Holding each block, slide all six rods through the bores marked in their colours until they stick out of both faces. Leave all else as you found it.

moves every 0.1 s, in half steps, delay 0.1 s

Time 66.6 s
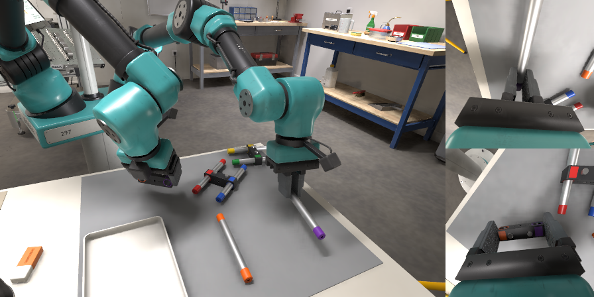C529 R466589373510589544598500478080 L538589364505598480402500478014

R481486411 L415462520500516500500
R479498407 L407476523500518500500
R483504412 L405488524502520501500
R485504422 L403492522502520501500
R488504442 L403496523502520501500
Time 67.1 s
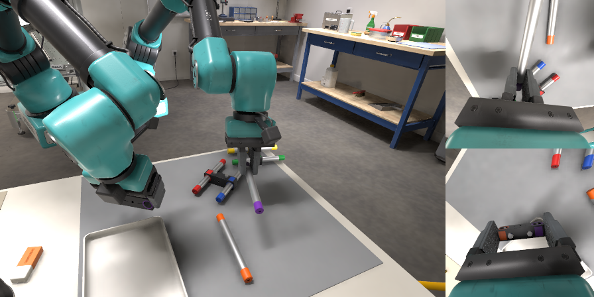C529 R462586349509589544598500479080 L513582369502598480400501495014

R490502461 L402498524500520500500
R496502479 L400498523500520500500
R499500492 L403496520502520501500
L409496515502518501500
L418498507500516500500
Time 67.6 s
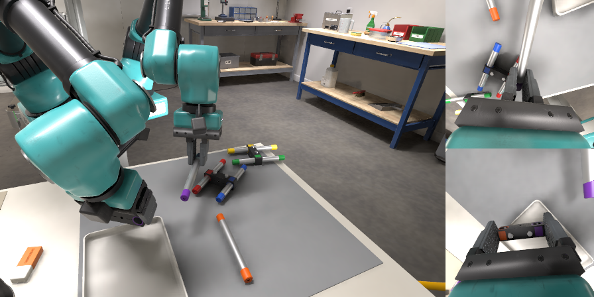C529 R460587341509589544598500479080 L486581375498598480401501513014

L440498496500512500500
L464500487
L484502488
L495500493
L500498497499502502500
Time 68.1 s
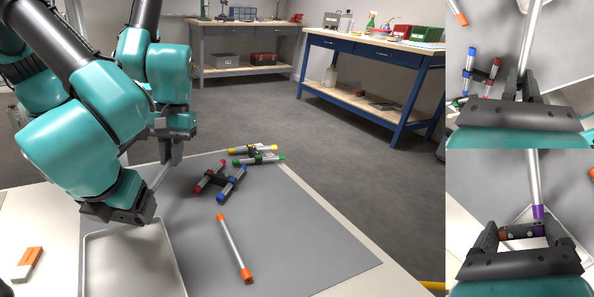C529 R460587341509589544598500479080 L475581374497598481402501520014

R500500500
hold
hold
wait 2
L501512498
L501524496
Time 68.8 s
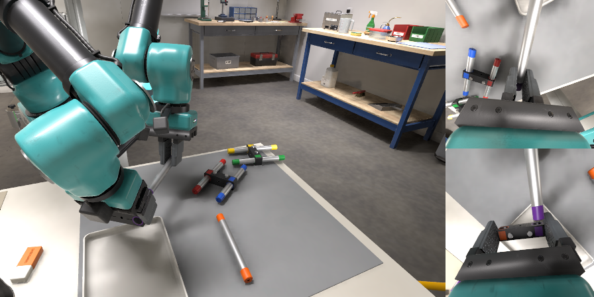C529 R460587341509589544598500479080 L475581374496598480402500521014

L498526493498502499500
L496520492
L498514493
L499508492
L497504490
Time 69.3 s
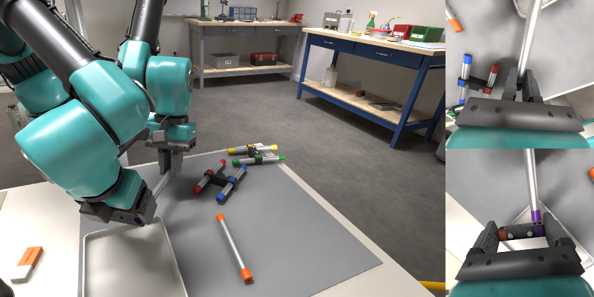C529 R460587341509589544598500479080 L474587372496598480402501522014

L497500490
L497498490
L497500488
L497500490499500502500
hold
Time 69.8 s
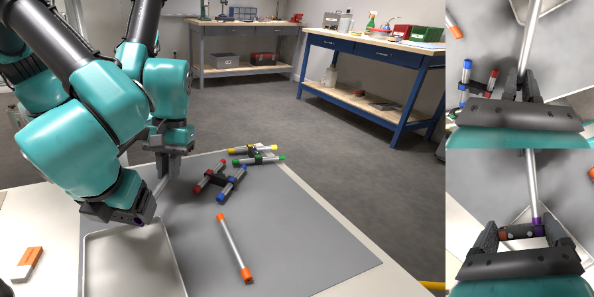C529 R460587341509589544598500479080 L474587369496598480402501522014

hold
hold
L499500492
L497500485
L495500481
L495500481
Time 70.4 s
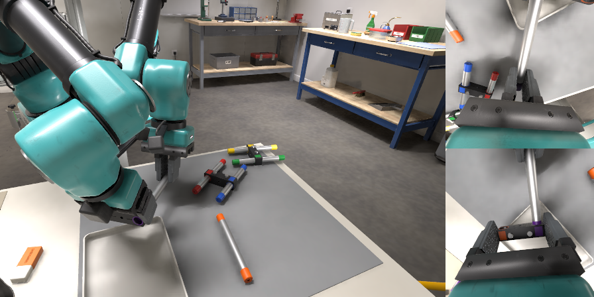C529 R460587341509589544598500479080 L473587367496598480402500522014

L496500486
hold
hold
hold
L499498489
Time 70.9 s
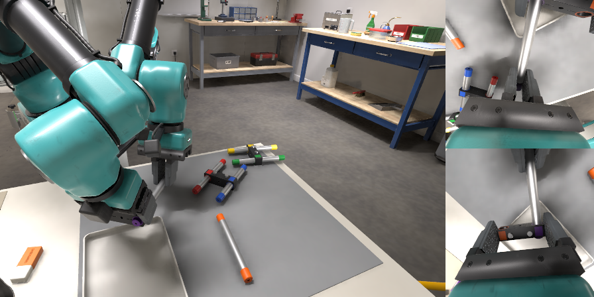C529 R460587341509589544598500479080 L473587364496598479402500521014

L496498473
L490500454
L485500442500500500500
L487500449
L490500464
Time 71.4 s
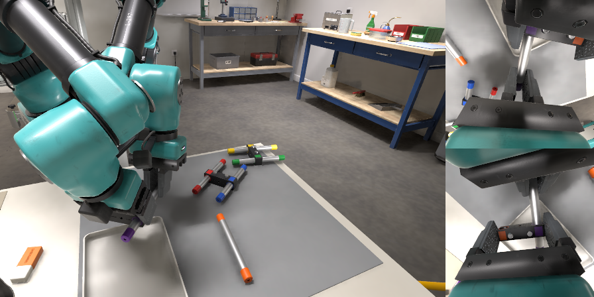C529 R460587341509589544598500479080 L471587354496598480402500522014

L495500483
L498498493500500500500
hold
hold
L500500500500500500517
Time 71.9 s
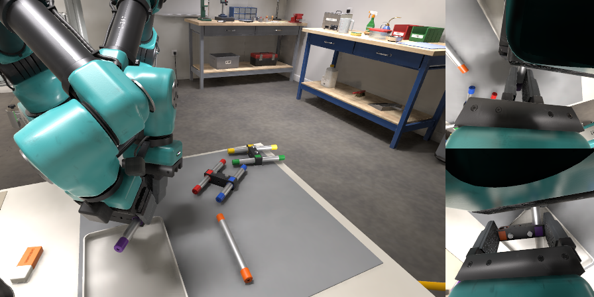C529 R460587341509589544598500479080 L470587351496598480402500521014

hold
hold
hold
L500498503
L504488508
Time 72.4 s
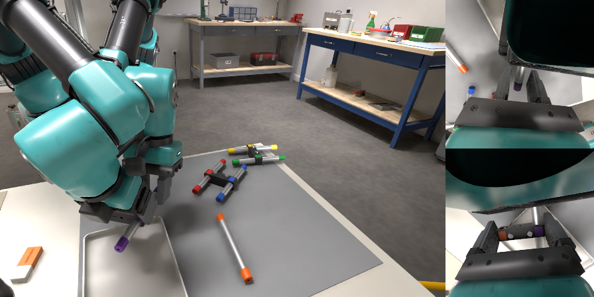C529 R460587341510589544598500479080 L470587351496598480402500521031

L510480516500496500500
L533482519500486500500
L556488516500474500500
L567504509500468500500
L567516499500466500500
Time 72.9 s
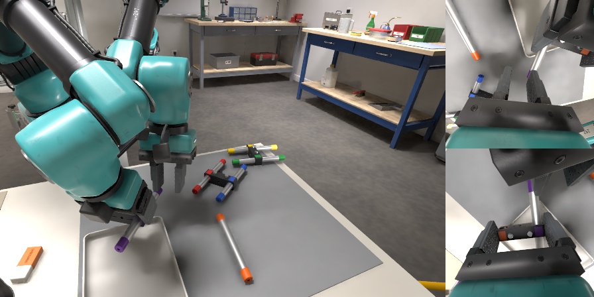C529 R460587341509589544598500479080 L479583355499598480400500508031

L569526494500464500500
L566528491500464500500
L559526490498468499500
L550524491498474499500
L538514494500482500500
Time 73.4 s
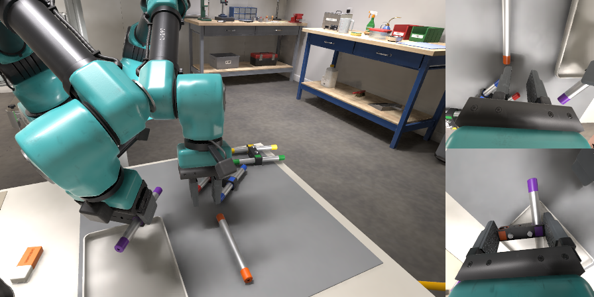C529 R460587341509589544598500479080 L496590353505598480403500476031

L521508496500490500500
L508504499498494499500
L503504500
L503500500
hold
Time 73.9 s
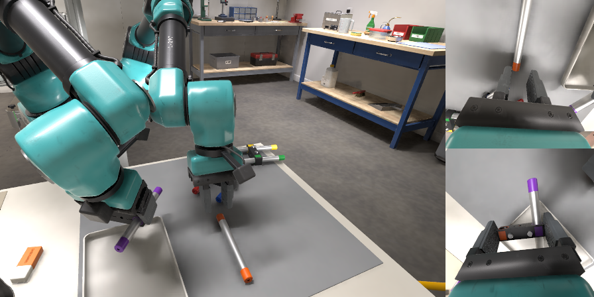C529 R460587341509589544598500479080 L500592352507598480405500469031

L500500500
hold
L501500498
L510500487
L517506478
L516526480
L512542484
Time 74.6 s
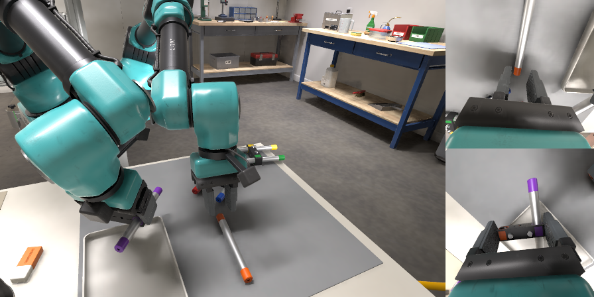C529 R460587341509589544598500479080 L502592349507598480405500469031

L507540491
L501524496
L498510499
L500504500
hold
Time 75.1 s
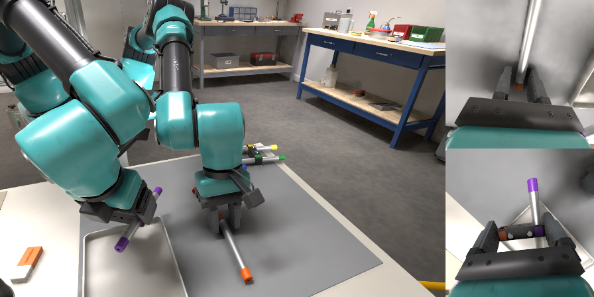C529 R460587341509589544598500479080 L504600347507598480405500469031

hold
L500500500500500500469
hold
hold
hold
